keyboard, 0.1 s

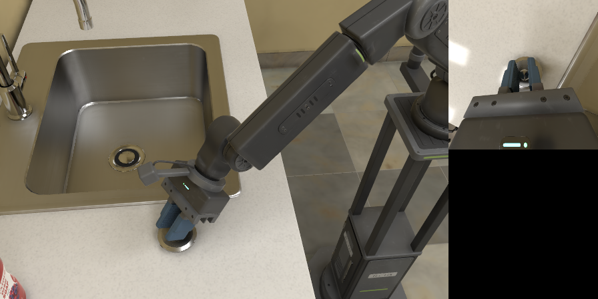R -82 627 393, -50 78 -38, -60 1 80, 19. Camera 1571, 0 74 67, 100 -1 0

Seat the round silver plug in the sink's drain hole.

> a4 r10 w10 e1 x19
